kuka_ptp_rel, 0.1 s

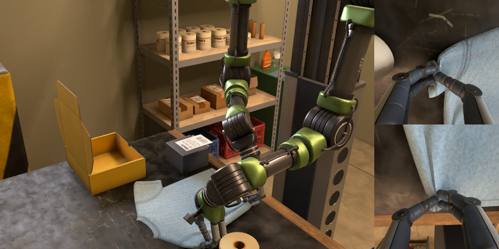R joints -47 -11 102 29 -62 130, 289 73 867, 0 0 -100, -1 -100 0, 0, tips 0 -6 140, 12 9 143, -12 9 143. L joints -2 7 82 40 -88 90, 505 135 866, 0 0 -100, -1 -100 0, 0, tips 0 5 139, 12 -9 143, -12 -9 143. Torso joints 759. Base. Camera 1047 750 1612, -54 -71 -44, -80 61 0

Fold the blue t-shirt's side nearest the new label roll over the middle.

R: GRIP(14.7)
R: SET_thumb({thumb_x 0.0, thumb_y -5.1, thumb_z 1.5})
R: SET_index({index_x 0.0, index_y 3.4, index_z 1.1})
R: SET_middle({middle_x 0.0, middle_y 3.3, middle_z 1.1})
L: GRIP(17.2)
L: SET_thumb({thumb_x 0.0, thumb_y 6.6, thumb_z 2.0})
L: SET_index({index_x 0.0, index_y -5.6, index_z 1.6})
L: SET_middle({middle_x 0.0, middle_y -5.7, middle_z 1.7})
